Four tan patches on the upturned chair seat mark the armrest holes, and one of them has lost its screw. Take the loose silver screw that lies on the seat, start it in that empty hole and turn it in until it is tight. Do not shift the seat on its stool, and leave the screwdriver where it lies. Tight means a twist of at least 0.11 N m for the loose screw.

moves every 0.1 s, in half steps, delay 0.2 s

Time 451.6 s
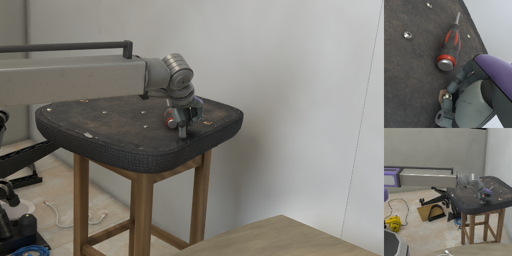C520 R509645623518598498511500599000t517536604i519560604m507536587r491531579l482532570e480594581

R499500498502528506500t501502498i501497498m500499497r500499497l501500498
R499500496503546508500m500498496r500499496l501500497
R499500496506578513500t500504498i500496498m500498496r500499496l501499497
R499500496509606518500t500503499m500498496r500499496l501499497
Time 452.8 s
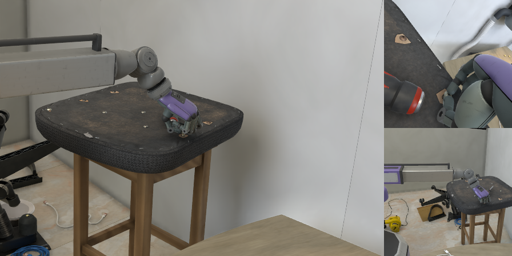C520 R508646623507598517593500463000t517538602i519557602m507534579r492530572l483531564e460595602

hold
hold
hold
R499500498498496501500t500501500i500498500r500500499
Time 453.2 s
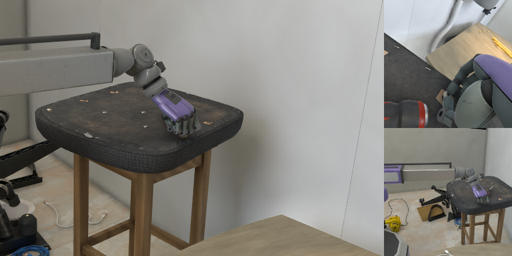C520 R508645623510598518589499455000t517538603i519557602m507534579r492530572l483531564e459596605

R499498498498492501500t500499500i500499500r500499500
R502496499497486502500i500501500r499500500
R502494499495474503500t500499500r500500499
R502494499491450504500t500499500i500502500r500500499
R501494497485424503500t500498500i500502500
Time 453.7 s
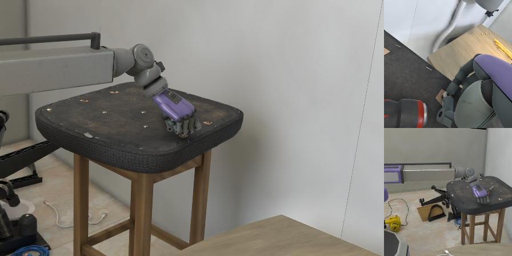C520 R508645623507598516592500461000t517537603i519557603m507534579r491529573l483531565e459595603

R502494499481400501500t500496500i499504501
R502496499479382497500i499504501m500501503r500501502l500501502
R503496501478374493500i499503501m500501504r500501503
R501496502479374487500t500499501m500501505l500501505
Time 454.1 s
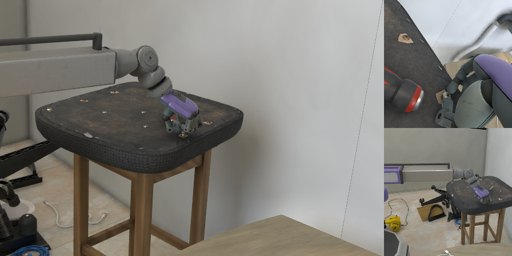C520 R508645622499600507599500515000t517534603i519561603m507534579r492529573l483531565e464594593

R501496502483372482500t500499501i500501501m500501503r500501503
R500498500488376482500m499501503
R500500500493392483500l500501502
R500502500497416485500m500501502
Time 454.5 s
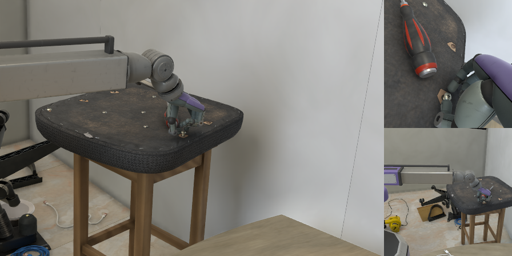C520 R509645622510599494545501589002t517532604i518563604m507535585r492531578l482532569e474593584

R498502501499450491500m500501501
hold
Rl500500501
hold
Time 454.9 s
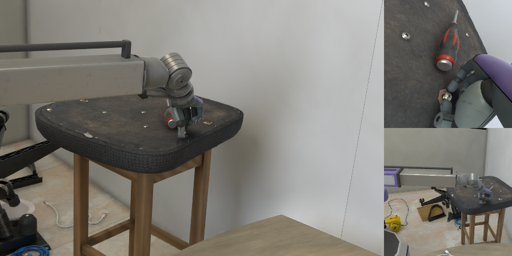C520 R509645623519598498508500600003t517532604i518563605m506536586r492531578l482532570e480594581

hold
Rt500504500i500497500
R499498498500502500500t500505500i500495499
R499498498500504500500
R499500498501506502500t500503500i501495499
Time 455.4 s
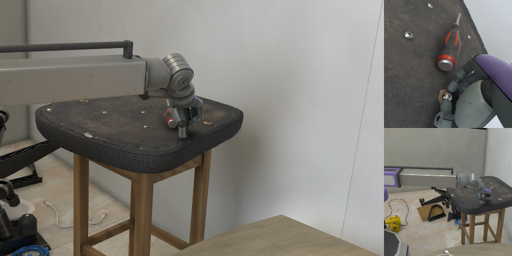C520 R509645623519598498508500600000t517535604i518561604m506536586r492531578l482532570e480594581

R499500498501510502500t500499500i500499500
R499500498501514502500t501501498i501497498m500499499r500500498l500500499
R499500498501528504500i501497498m500499496r500499496l501500497
R501500497501546509500t501503498i501495498m500498496l501499497
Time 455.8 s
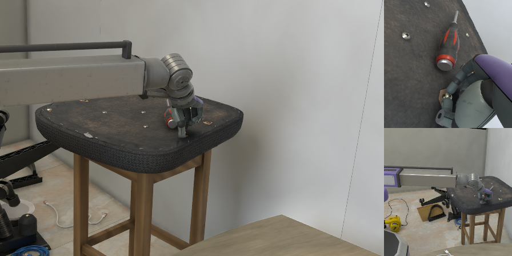C520 R509645623517598498514500599000t517536604i519559604m506536586r492531578l482532570e479594581

R499500496507578514500t500503499m500498496r500499496l501499497
R499502496511606517500m500499497r500499496l501500497
R498504494517622518500i500497499m500499497l501500498
R498504494517626515500i500496499
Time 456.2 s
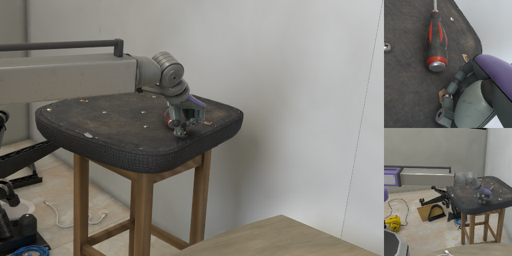C520 R509645623506600496558500582000t518537603i520557603m506534582r492530573l482531566e472594585

R497504495521626510500t500502500r500500498
R497504495523626506500
R496504493524626501500
R494504494521620496500
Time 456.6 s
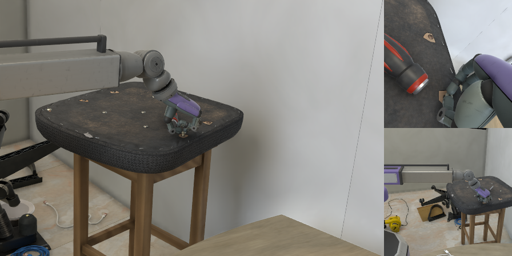C520 R508645623499600509599500511000t517538603i519557603m506534580r492530572l483531565e462594595

R497504495514582496500
R498504497505538497500
hold
hold
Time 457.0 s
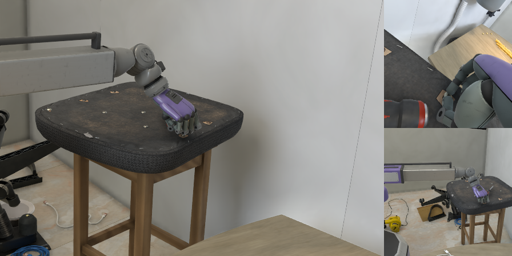C520 R508645623509598518590500456000t518538603i519557603m506534580r492530572l483531565e459595605

hold
R498502497499496503500t500501499i500498499
R498500497499492503500t500500501i500499500r500500499
R498498497498486501500t500499500i500501500r500500501
R498496497496476501500r499500500
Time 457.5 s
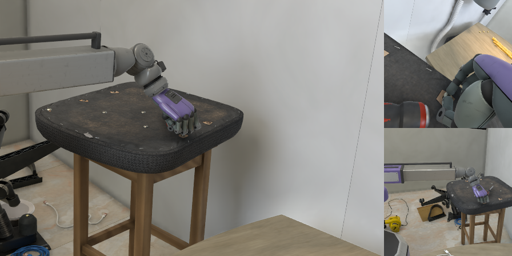C520 R508645623508598517590500457000t518538603i519557603m506534580r492530572l483531565e459595605

R501494497489450502500t500498500i500502500r500500499
R502494499485422503500t500498500r500500499
R502494499481398501500t500495501i499505501
R502496499479384497500t500496500m500501503r499501503l500500502
